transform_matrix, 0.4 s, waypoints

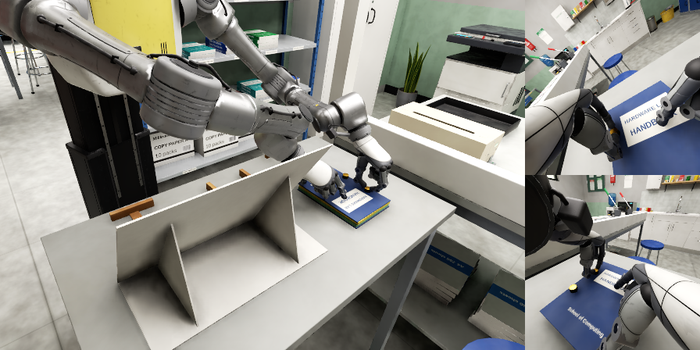R 566 207 37, -1 53 -85, 100 -3 -2, 75, tips 8 -13 132, 16 109 135, 7 47 81, -11 43 72. L 666 286 33, 4 -1 -100, -99 14 -4, 2, tips 17 -37 122, 19 -63 123, 7 -48 70, -11 -45 62. Base. Camera 832 -529 565, -46 70 -55, 82 57 4
right matrix: 0.034 0.999 -0.005 0.566 0.848 -0.026 0.530 0.207 0.530 -0.022 -0.848 0.037; gripper: 0.075; thumb: 0.008 -0.013 0.132; index: 0.016 0.109 0.135; middle: 0.007 0.047 0.081; ring: -0.011 0.043 0.072
left matrix: -0.144 -0.989 0.037 0.666 -0.990 0.144 -0.005 0.286 0.000 -0.038 -0.999 0.033; gripper: 0.002; thumb: 0.017 -0.037 0.122; index: 0.019 -0.063 0.123; middle: 0.007 -0.048 0.070; ring: -0.011 -0.045 0.062
base: 0.000 0.000 0.000

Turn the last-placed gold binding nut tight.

right matrix: 0.034 0.999 -0.015 0.565 0.849 -0.021 0.528 0.207 0.527 -0.031 -0.849 0.025; gripper: 0.060; thumb: 0.009 -0.006 0.134; index: 0.014 0.098 0.137; middle: 0.006 0.047 0.081; ring: -0.010 0.043 0.071
left matrix: -0.179 -0.983 0.036 0.668 -0.984 0.178 -0.008 0.286 0.001 -0.037 -0.999 0.030; gripper: 0.000; thumb: 0.019 -0.058 0.114; index: 0.022 -0.046 0.113; middle: 0.007 -0.048 0.069; ring: -0.011 -0.046 0.061
